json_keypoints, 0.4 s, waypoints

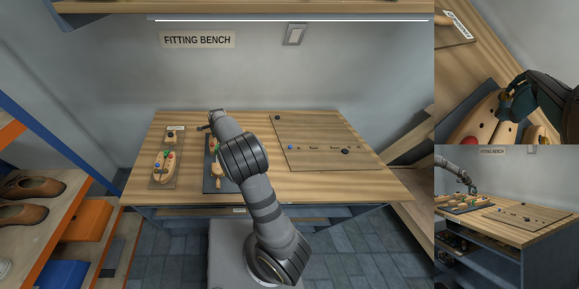R 580 179 59, -2 -1 -100, 100 8 -2, 12, tips 14 22 90, 15 56 92, 6 36 57. Base. Head 0 49. Camera 17 160 623, 65 0 -76, 0 -100 0
{"arm": {"points": [582.2, 179.5, 178.5, 564.5, 177.2, 58.8, 596.0, 179.8, 58.3], "thumb": [13.9, 22.0, 90.3], "index": [14.8, 56.1, 92.0], "middle": [5.6, 36.4, 57.0]}, "base": [0.0, 0.0, 0.000], "head": [0.001, 0.862]}

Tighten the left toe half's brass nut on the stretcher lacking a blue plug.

{"arm": {"points": [582.8, 180.1, 182.6, 573.9, 167.1, 62.7, 591.6, 192.6, 62.6], "thumb": [14.0, 22.6, 90.2], "index": [15.1, 55.9, 92.0], "middle": [5.6, 36.9, 61.4]}, "base": [-0.1, 0.2, 0.000]}
